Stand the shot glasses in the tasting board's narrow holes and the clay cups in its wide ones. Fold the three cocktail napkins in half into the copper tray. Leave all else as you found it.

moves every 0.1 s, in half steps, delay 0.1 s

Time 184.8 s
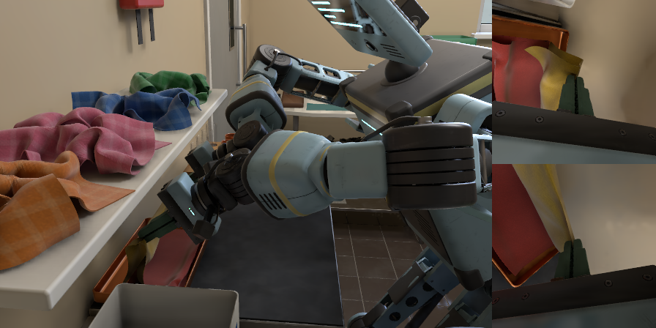C520 R455603472417555511445417507002e511546537 L449602427417555510445417507002e548550369

R479470503500500507500 L480472501500500507500
R476474504500500507500 L476474504500500507500
R472480503500500507500 L470480502501500506500
R466488504501500506500 L466488504501500506500
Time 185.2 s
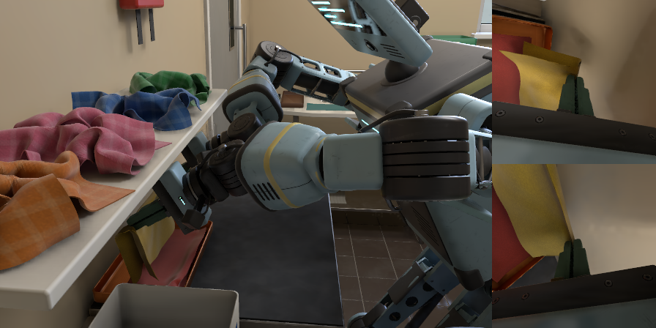C520 R450597473414551511450414507002e511544538 L444596427414551511450414507002e547548371

R465496503502500504500 L465494503501500506500
R465500503501500503500e500504493 L466500504
R472502503500500504500 L471502505501500503500
R479500503 L477502502
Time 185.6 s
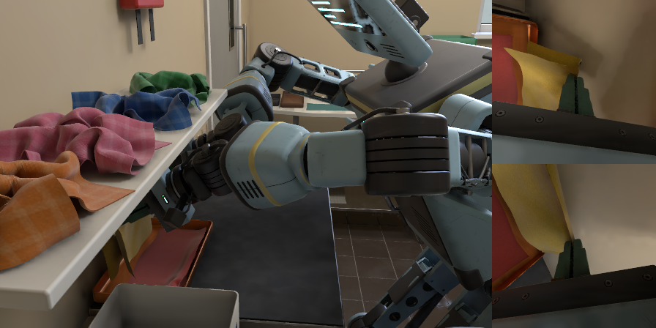C520 R442596474413548512452412506002e511545537 L436595428413548511452412506002e543548374

R484502502 L484500502501500503500
R490500501 L490500501
hold
R500500500
